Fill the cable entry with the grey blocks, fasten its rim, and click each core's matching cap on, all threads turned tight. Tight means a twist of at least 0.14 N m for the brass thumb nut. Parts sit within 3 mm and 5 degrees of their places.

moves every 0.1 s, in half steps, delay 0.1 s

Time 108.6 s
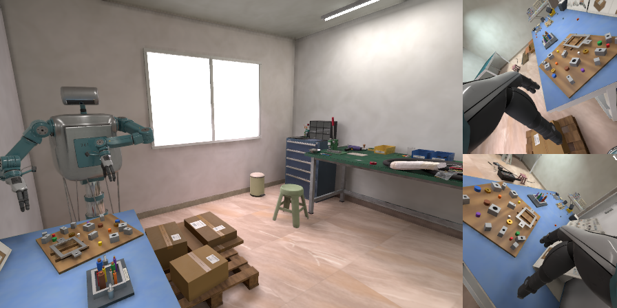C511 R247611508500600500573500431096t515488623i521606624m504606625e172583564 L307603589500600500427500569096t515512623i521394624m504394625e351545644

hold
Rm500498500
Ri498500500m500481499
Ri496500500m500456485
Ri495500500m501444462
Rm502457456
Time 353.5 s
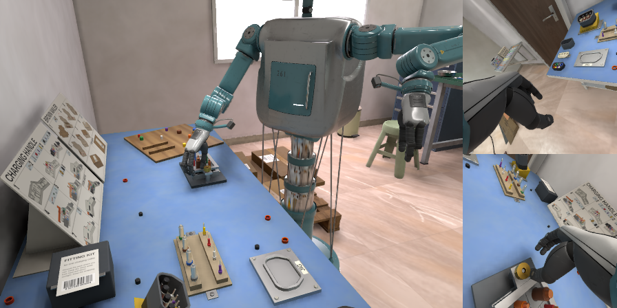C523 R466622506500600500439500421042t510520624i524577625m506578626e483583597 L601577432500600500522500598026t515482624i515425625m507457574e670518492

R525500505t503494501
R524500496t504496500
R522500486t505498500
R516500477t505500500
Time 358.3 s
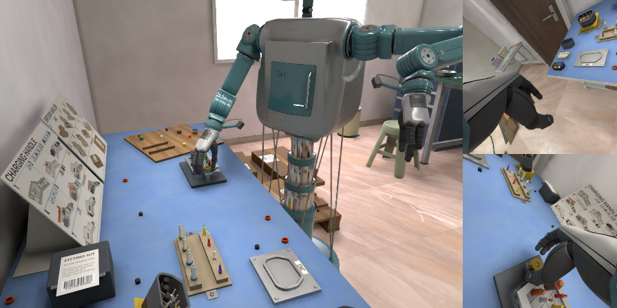C523 R474622507500600500439500421049t514513624i524577625m506578626e486586599 L601577432500600500522500598026t515482624i515425625m507457574e670519492

hold
R500500500
hold
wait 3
R502500503t500504500i500496500m500495499
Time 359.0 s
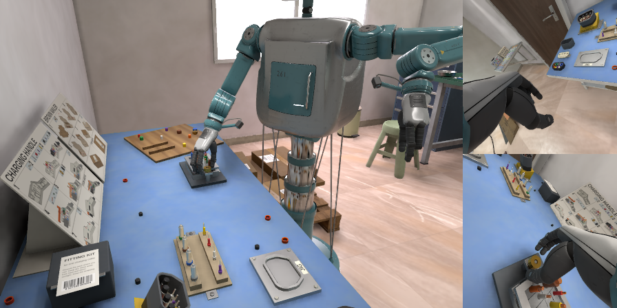C523 R473622508500600500439500421046t515516624i524577625m506578626e486586600 L601577432500600500522500598026t515482624i515425625m507457574e670519492

R504502507500492500500
R503502505500460500500t500504500i500496500m500495500
R501500502500432500500t500504500i500496500m500497500
R498498501500448500500t501504500i500499500m500499500
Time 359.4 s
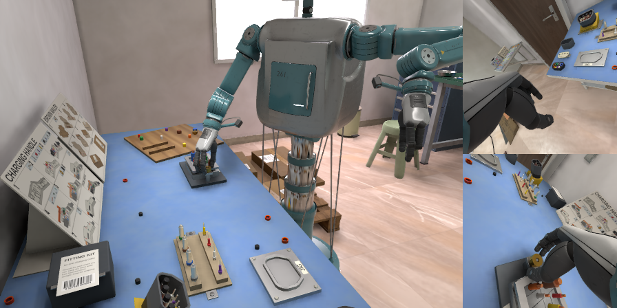C523 R474622509500600500455500411038t515520624i524573625m506573625e483586603 L601577432500600500522500598026t515482624i515425625m507457574e670519492

Rt501515497i499493499m500493498
Rt500501500i500499500m500499500
Rt501509498i500494499m500495499
Rt500495501i501502501m500503501
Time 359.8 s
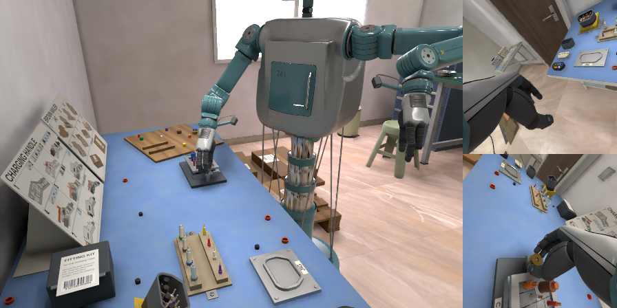C523 R474622509500600500470500405027t515526624i523569625m506569624e479583605 L601577432500600500522500598026t515482624i515425625m507457574e670519492

Rt500495501
Rt499493501
Rt500497500
Rt500503500i500497500m500498500
Rt500510500i500491500m500492500
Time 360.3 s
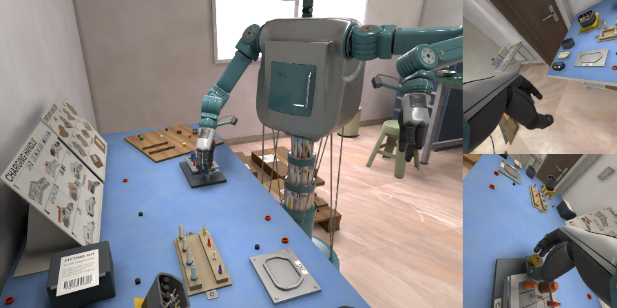C523 R474622509500600500470500405034t515521624i524570626m506571625e479583605 L601577432500600500522500598026t515482624i515425625m507457574e670519492

Rt500512500i500488500m500489500
Rt500511500i500494500m500490500
Rt500499499i500498499m500495500
R497502499t501509497i499493498m500497498
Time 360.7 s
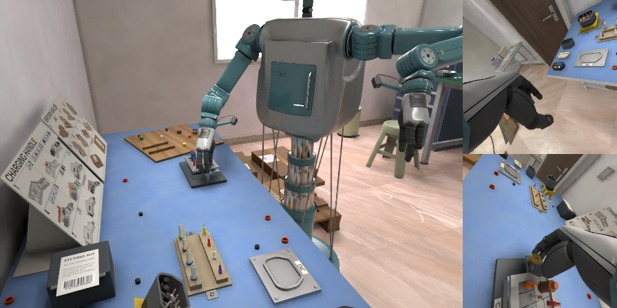C523 R474622509500600500470500405020t515528625i525563626m506562626e479583605 L601577433500600500522500598026t515482624i515425625m507457574e670519492

Rt503524491i497486495m500491495
Rt504537484i496480493m499485492
R500500500t506541481i496479491m499484492
Ri496478491m499484492
hold
Rm499484492
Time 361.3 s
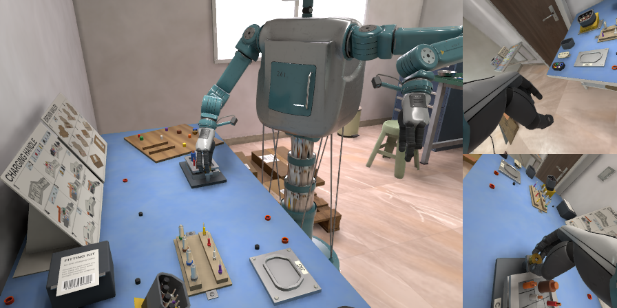C523 R473622509500600500470500405016t514530624i524561626m506561624e479583605 L601577433500600500522500598026t515482624i515425625m507457574e670519492

Rt507538482
R500500500500504500500t506537483i498479491m499485492
R500500500500526500500t506536484i498480492m499486493
R500500500500546500500t506535484m498486493
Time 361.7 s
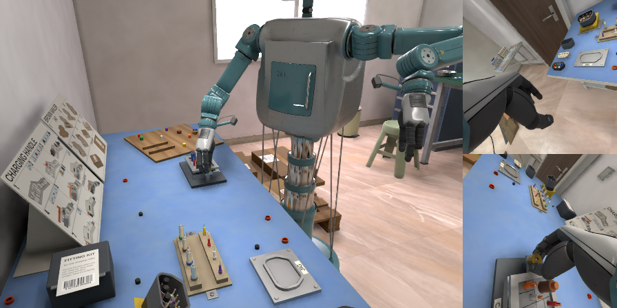C523 R473622509500600500469500405017t514530624i524561626m507561624e479583605 L601577432500600500522500598026t515482624i515425625m507457574e670519492

R502500499498538501500t506534485i495482493
Rt508533486
Ri495483493
hold
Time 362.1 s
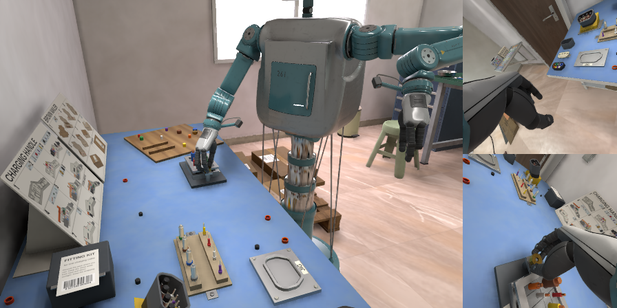C523 R474622509499600499448499415016t512530624i525560626m506561624e484586603 L601577432500600500522500598026t515482624i515425625m507457574e670519492

Rm500487494
hold
R497500499500506500500t509534485i497481492m500486493
R497500499502534499500
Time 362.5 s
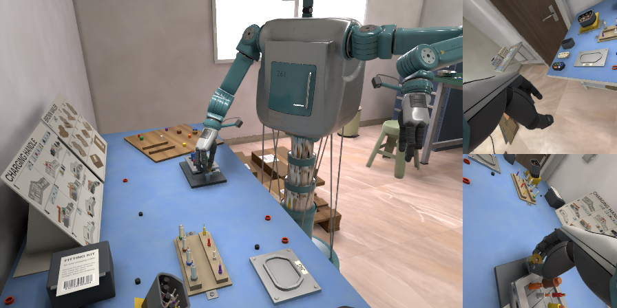C523 R474622509499600499448499415017t513530624i523561626m506561624e484586603 L601577432500600500522500598026t515482624i515425625m507457574e670519492

R499500498500562500500
R500500500500548500500e531508474
R500500500500520500500
Rt509535484i497480492m499485493
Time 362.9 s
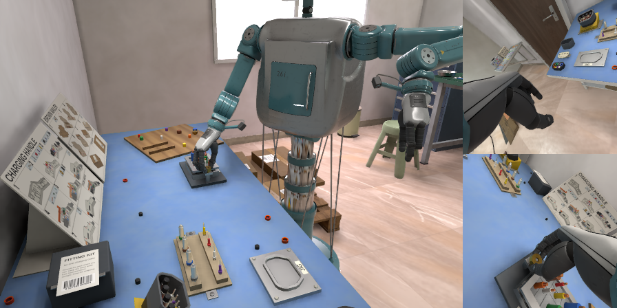C523 R474622509500600500426500433017t512530624i523561626m506561624e490588598 L601577432500600500522500598026t515482624i515425625m507457574e670519492

hold
hold
R498500501500522500500
R498500501500540500500
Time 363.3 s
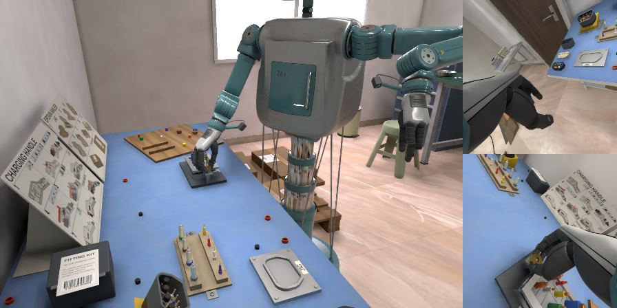C523 R474622509500600500425500434016t512530624i523561626m505561624e490588598 L601577432500600500522500598026t515482624i515425625m507457574e670518492

R498500501500532500500
hold
Rt511535485
hold
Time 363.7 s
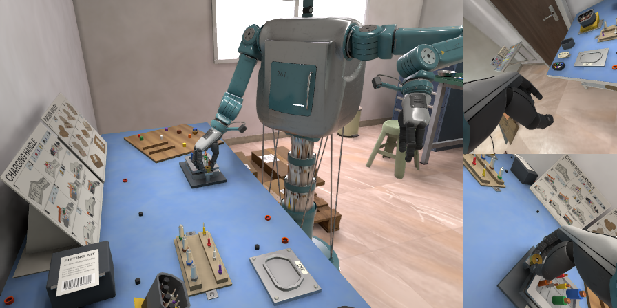C523 R474622509500600499413500450016t512530624i523561626m505561625e494588595 L601577432500600500522500598026t515482624i515425625m507457574e670518492

hold
R498500501500522500500
R498500501500540500500t511534485i497481492m500486493
R500500500500532500500
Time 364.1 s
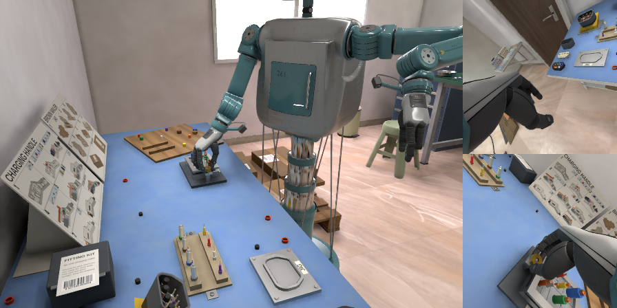C523 R474622509500600499411500455017t512530624i523561626m505561625e495588593 L601577432500600500522500598026t515482624i515425625m507457574e670518492

hold
hold
R498500501502516499500t513534485m500485493
R498500501502528499500
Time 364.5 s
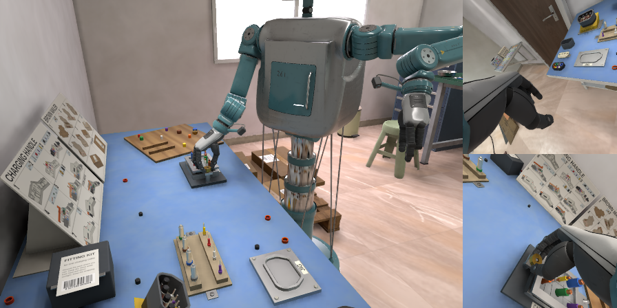C523 R474622509500600499406500467017t511530624i523561625m505562625e498588591 L601577432500600500522500598026t515482624i515425625m507457574e670518492

R498500501500520500500
R498500501500508500500
Rt515535485
hold
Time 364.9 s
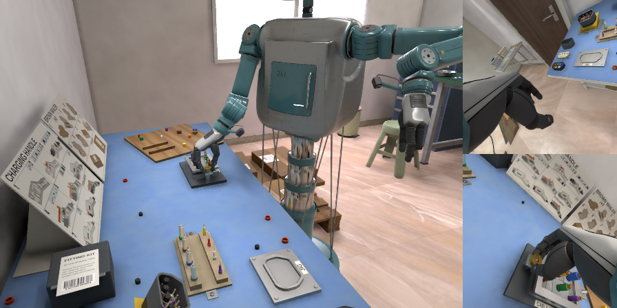C523 R474622509500600499402500479017t510530624i523561625m507562625e500588588 L601577432500600500522500598026t515482624i515425625m507457574e670518492

hold
R500500500500524500500e491488482
R500500500500542500500e488478467
R499500503501532502500t515534485
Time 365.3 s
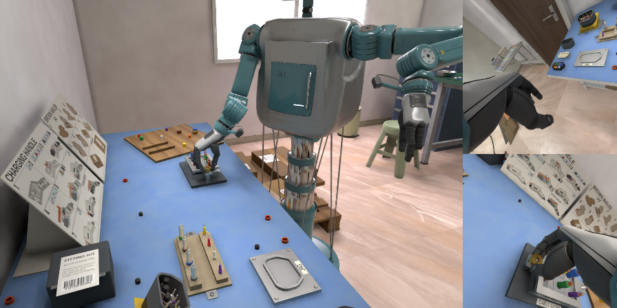C523 R474622509500600499401500489017t514530624i523560625m507563625e499587586 L601577432500600500522500598026t515482624i515425625m507457574e670519492

hold
Rt511534485i498484494m498483492
hold
hold
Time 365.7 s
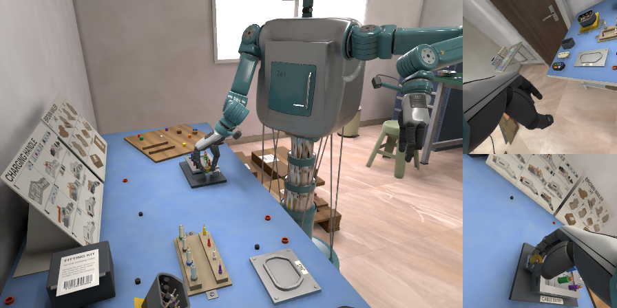C523 R474622509499600499400499498016t516530624i524559625m505562625e499585583 L601577432500600500522500598026t515482624i515425625m507457574e670518492

hold
R498500501502524499500t508532486m501487494e494486480
R498500501502542499500t507531487e494476466
R498500501500532500500t508530487
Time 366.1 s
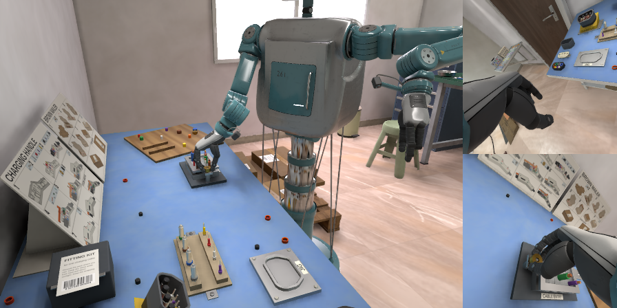C523 R474622509500600500400500508015t515530624i525559625m504561625e498584582 L601577432500600500522500598026t515482624i515425625m507457574e670519492

R498500504t510530488i496485494m501487494
hold
Rt511529489
Rt511528489i495486494
hold
Rt509521493i496490496m500490496
Rt503508498i499496499m500496499e492494498
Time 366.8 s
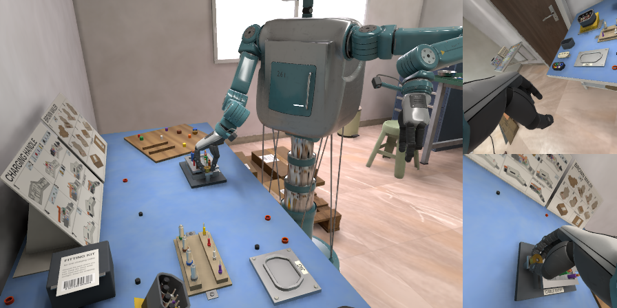C523 R474622509500600499401500517015t513530624i525559625m505562625e498582578 L601577432500600500522500598026t515482624i515425625m507457574e670519492

Rt500499500i501500500m500501500
Ri501501500m500501500
Rt501499500i500502500m500502500
Rt501499500i500503500m500502500
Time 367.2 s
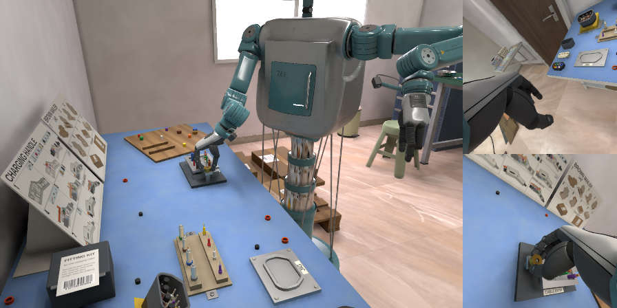C523 R473622509499600499402500517019t512527624i526560626m505563625e497581578 L601577432500600500522500598026t515482624i515425625m507457574e670518492

Rt501496500i500507500m500506500
Rt502494499i500512499m501508500
Ri498510499m501505500
Rt502498500i498505500
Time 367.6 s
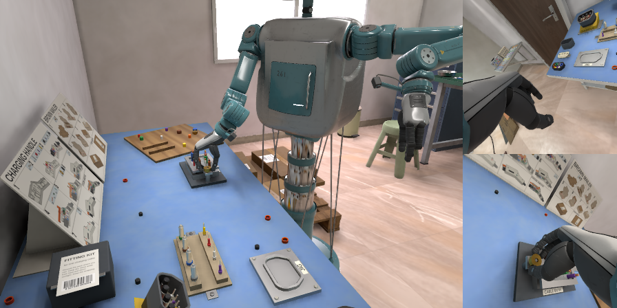C523 R473622510500600500402500518029t514524624i526567625m505568625e497581578 L601577432500600500522500598026t515482624i515425625m507457574e670518492

hold
Rt500501501i499499501e492496498
Rt500501500
Rt500501500e487494499
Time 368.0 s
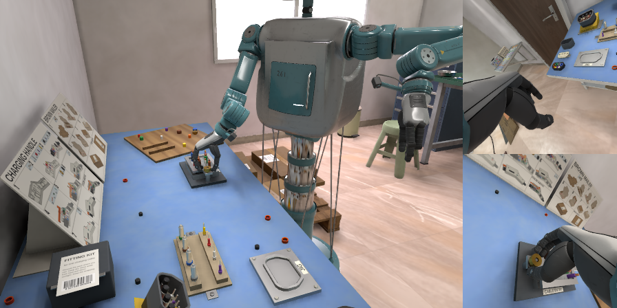C523 R474622510500600500402500518035t515522624i524572625m506571625e497581578 L601577432500600500522500598026t515482624i515425625m507457574e670518492

hold
Re487494499
hold
hold
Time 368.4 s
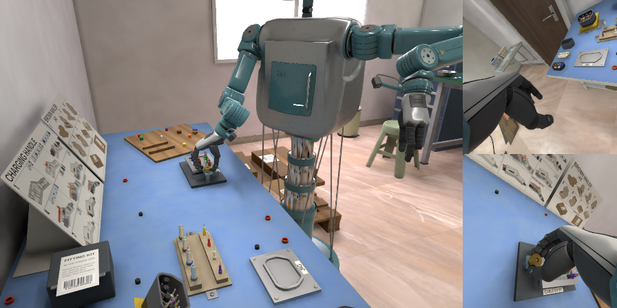C523 R474622510500600500402500518034t515522624i524571626m506571625e494580578 L601577432500600500522500598026t515482624i515425625m507457574e670518492

hold
R500500500500460500500e471508532
R502500499500420500500
R501500502500402500500
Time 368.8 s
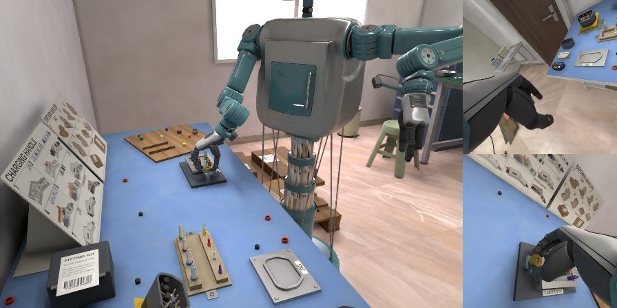C523 R474622509500600500400500507034t515522624i524571626m506571625e492580581 L601577432500600500522500598026t515482624i515425625m507457574e670519492

R501500502500402500500e433494576
R500500500500402500500
R499500498500402500500
R500500500499402498500
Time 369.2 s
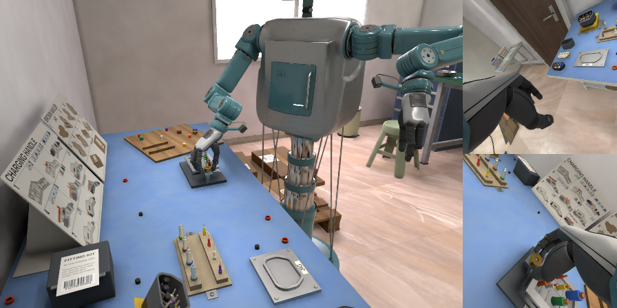C523 R474622510499600500420499440034t515522624i524571626m506571625e478580596 L601577432500600500522500598026t515482624i515425625m507457574e670518492

R500498500499408498500
R499496498499442498500
hold
hold
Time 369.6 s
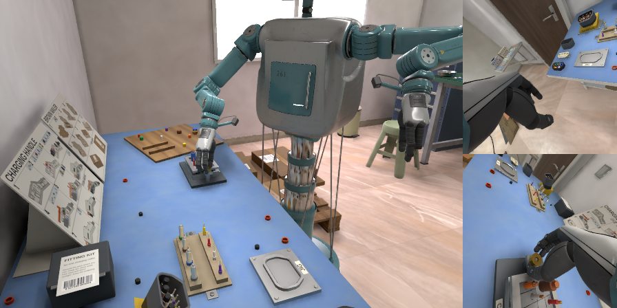C523 R474622509500600499469499405034t515522624i524571626m506571625e468573605 L601577433500600500522500598026t515482624i515425625m507457574e670518492

R500500500500500500500
hold
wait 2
R498502501t500505500i500493500m500495500
R498502501502500499500t500511500i500487500m500489500
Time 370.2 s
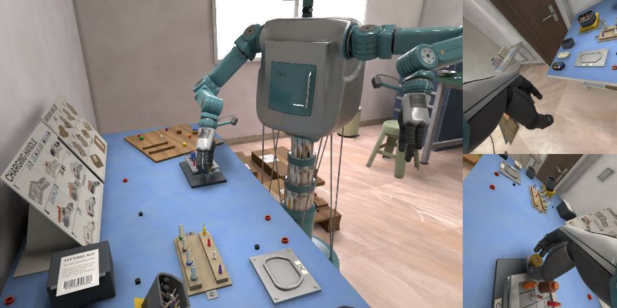C523 R474622509500600500470500405033t515523624i524571626m506571625e468573605 L601577432500600500522500598026t515482624i515425625m507457574e670518492

Rt500512500m500488500
R499500498t500507500m500495500
Rt501507498i499493498m500498499
Rt502522492i497487495m500492495
Rt504534485i496481492m499485492
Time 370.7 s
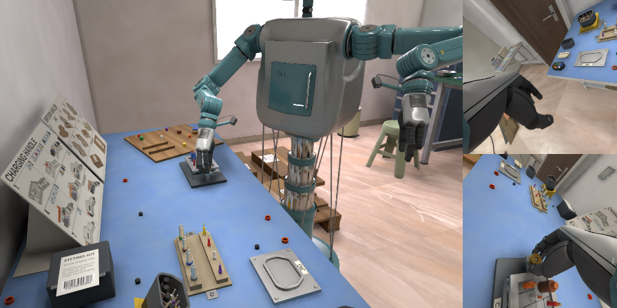C523 R473622509500600500470500405019t515528625i525563627m506562626e467573605 L601577432500600500522500598026t515482624i515425625m507457574e670518492

R500500500t504535485i496480492
Rt505537482i496478491m499484492
Rt506538481i496477490
Rt506537482
Rt506536483i498478491m500485493
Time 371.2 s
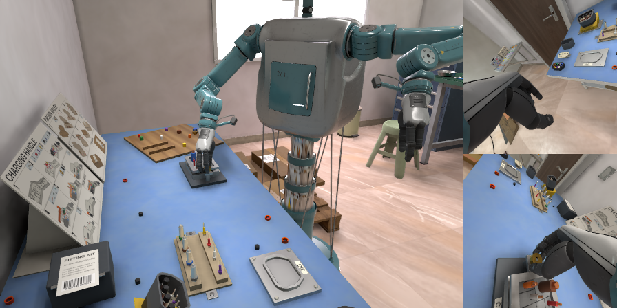C523 R474623509500600500470500405016t514530624i522562626m505561624e468573605 L601577432500600500522500598026t515482624i515425625m507457574e670518492

R497498499500506500500t507535484m501486493
R497498499500528500500t507534485i500479492e509508492
R498498501501548502500t506533486m501487494
R498498501501538502500t506531486i498481492
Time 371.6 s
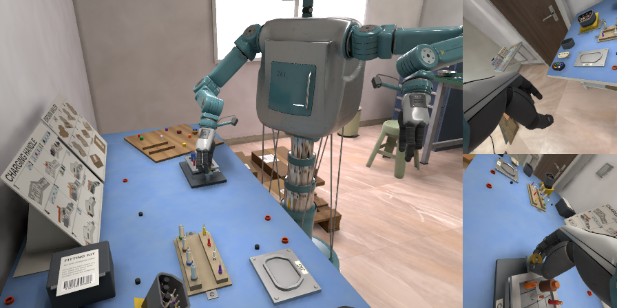C523 R474623509501600500463500407016t513530624i523562626m506561624e468574604 L601577433500600500522500598026t515482624i515425625m507457574e670519492

Rt508530488i497482493
Rt510528489i497484494m498486494
hold
Rt511528489
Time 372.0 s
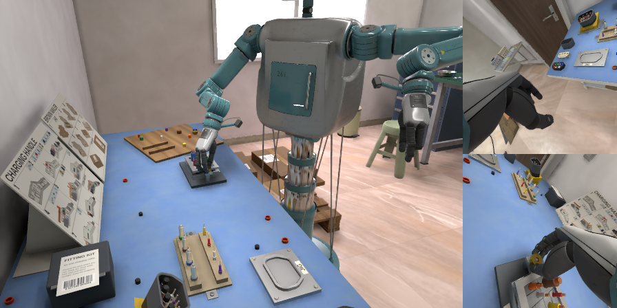C523 R474622509500600500448500415016t510530624i525561626m507562625e471576602 L601577432500600500522500598026t515482624i515425625m507457574e670519492

Ri496485494m499487494
R498498501500504500500
R498498501500522500500
R498498501500538500500
R498498501500530500500t513529489i497484494m500486494
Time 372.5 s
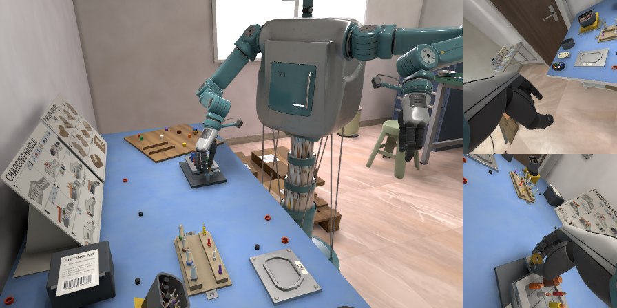C523 R474622509500600500443500418016t510530624i524561626m506562625e472577602 L601577432500600500522500598026t515482624i515425625m507457574e670519492

hold
Rt516529488i496484494m500485493
R498498501
Rt517528489
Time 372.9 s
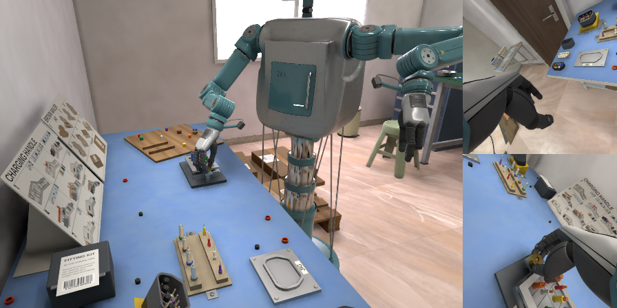C523 R474623510500600500433500426016t509531623i525561626m507563625e474578600 L601577432500600500522500598026t515482624i515425625m507457574e670519492

hold
R498498501500506500500t518529488
R498498501500524500500
R498498501500538500500
R498498501501530502500
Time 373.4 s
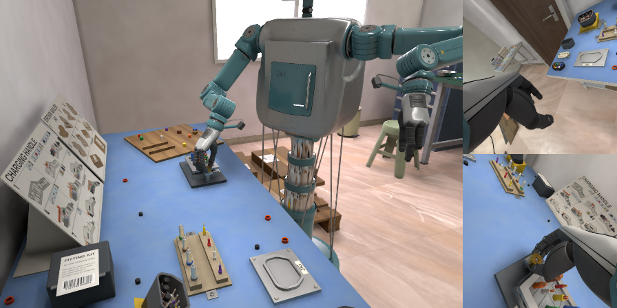C523 R474622510500600500429500430016t510531624i525561626m507562625e476579599 L601577432500600500522500598026t515482624i515425625m507457574e670519492

R497500499501514502500t518530487i496483493
hold
hold
hold
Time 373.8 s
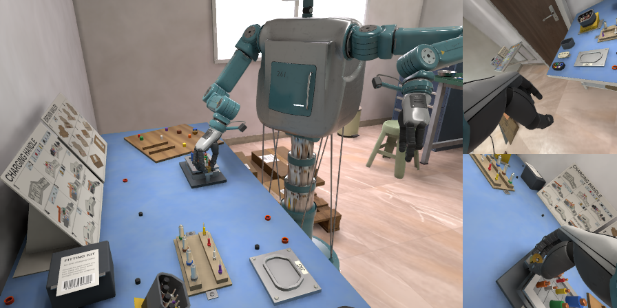C523 R474622509500600500420500440016t515530624i525560626m507563625e478580596 L601577432500600500522500598026t515482624i515425625m507457574e670519492

Rt510524491i496487495m499488495
Rt503508498i499496499m500496499
Rt500499500i500501500m500501500
Rt500499500i500502500m500501500
Rt501499500i500502500m500502500
Rt501499500i500502500m500502500
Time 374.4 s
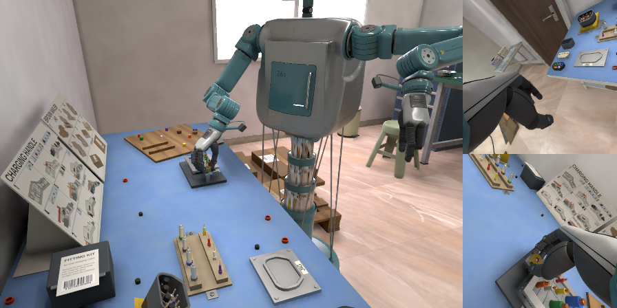C523 R473622509500600500420500440021t515527625i526562626m506564625e478580596 L601577432500600500522500598026t515482624i515425625m507457574e670519492

Rt501496500i500507500m500506500
Rt500494499i499510499m500506499
Ri498508500m500504500
Rt500498500i499503500m500502500
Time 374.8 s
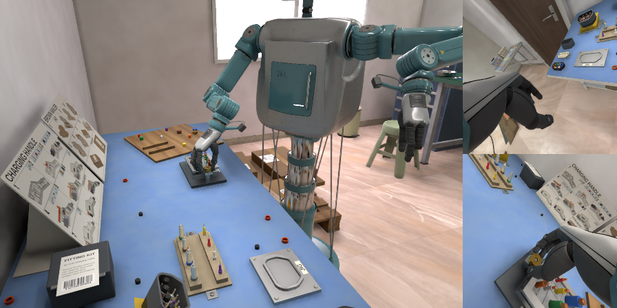C523 R473622510500600500420500440032t515523624i525570625m506570625e478580596 L601577432500600500522500598026t515482624i515425625m507457574e670519492

Rt500501500i499500500
hold
Rt500501500
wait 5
R500466500
R500438500e482482491
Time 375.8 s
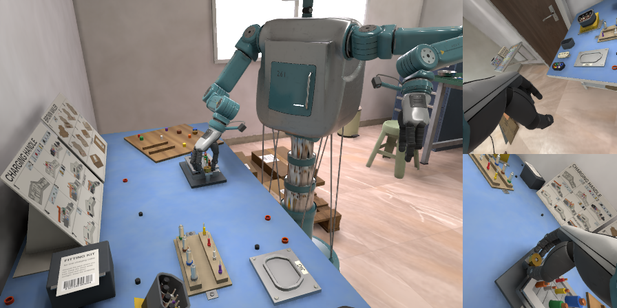C523 R473622510500600500420500440034t515522624i524571625m506571625e478580596 L601577432500600500522500598026t515482624i515425625m507457574e670519492

R500452500
hold
R500498500
hold
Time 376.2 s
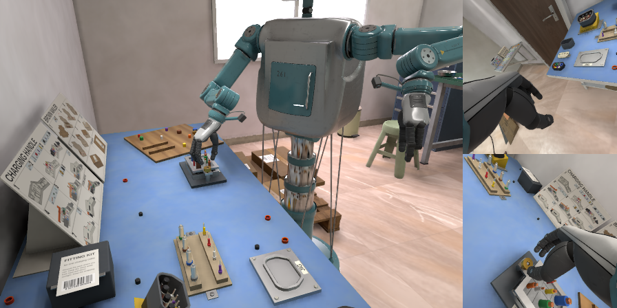C523 R473614510500600500420500440034t515522624i524571625m506571625e476578595 L601577432500600500522500598026t515482624i515425625m507457574e670519492

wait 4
R501500497
hold
R500500500
hold
R498492511t500499500i500501500m500502500
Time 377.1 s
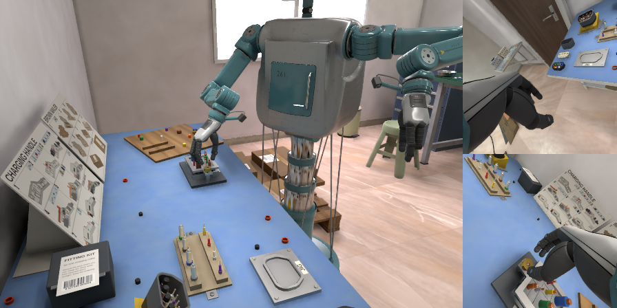C523 R473614509500600500420500440034t515522624i524571625m506571625e476578595 L601577432500600500522500598026t515482624i515425625m507457574e670519492

R494476528
R488474561499498498500m500501500
R478488601
R474504630502496499500
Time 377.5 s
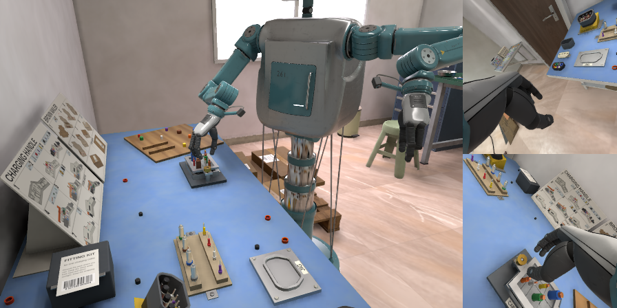C523 R472610516500600499420500440036t515522624i524572625m506572625e473577601 L601577432500600500522500598026t515482624i515425625m507457574e670519492

R474510640502494499500e468476646
R472512641500494500500e472454656
R470512643500494500500e479432659
R470512643502494499500e485406654
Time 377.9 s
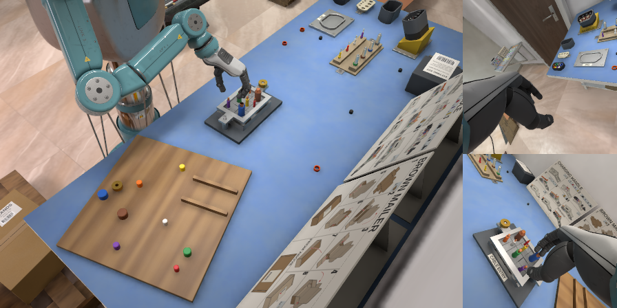C551 R497686452501600501594500465036t515522624i524572625m506572625e422648408 L525652625500600500405500469026t515482624i515425625m507457574e438593654

R392512404500494502500e383374418
R392512404498494500500e400342431
R392512402498492500500
R394512402500492500500
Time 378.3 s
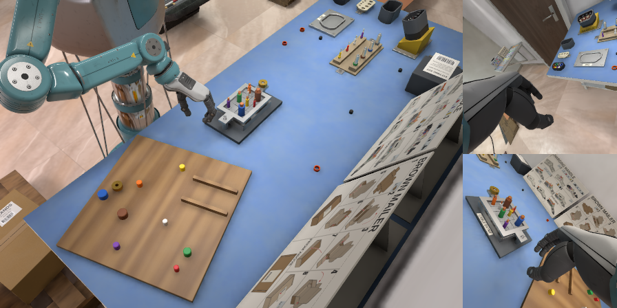C551 R474689431501600500595499469036t515522624i524572625m506572625e397622390 L525652625500600500405500469026t515482624i515425625m507457574e438593654

R394510404500492502500
R392510404500494502500
R392510402500494500500
R392512404500494500500
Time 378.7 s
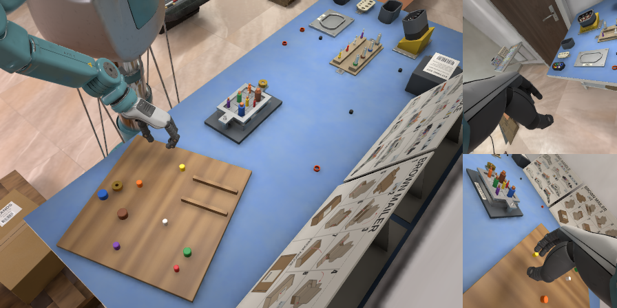C551 R451691410501600500597499475036t515522624i524572625m506572625e393586388 L525652625500600500405500469026t515482624i515425625m507457574e438593654

R397516408
R416526429500498502500
R448540459
R477538483500498502500
